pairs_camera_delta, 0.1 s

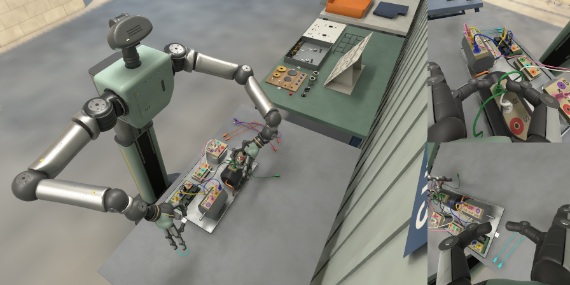R -111 303 1068, 64 35 69, -10 92 -38, 22, tips 0 -21 129, 23 101 131, 0 19 130, -23 103 129. L 100 106 1354, -73 66 16, -45 -64 62, 21, tips 0 21 128, 23 -101 131, 0 -18 131, -23 -99 132. Base. Camera 1247, -4 -66 -75

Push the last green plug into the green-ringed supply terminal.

R: position x=+0 y=+0 z=+0 grip=-1 thumb thumb_x=+0 thumb_y=+1 thumb_z=+0 index index_x=+0 index_y=+3 index_z=-2 middle middle_x=+0 middle_y=+0 middle_z=+0 ring ring_x=+0 ring_y=+0 ring_z=+0 | L: position x=+10 y=-21 z=-14 rotation rx=+0.1 ry=+0.0 rz=+0.1 grip=+1 thumb thumb_x=+0 thumb_y=-1 thumb_z=+0 index index_x=+0 index_y=-3 index_z=-2 middle middle_x=+0 middle_y=-1 middle_z=+0 ring ring_x=+0 ring_y=-4 ring_z=-4
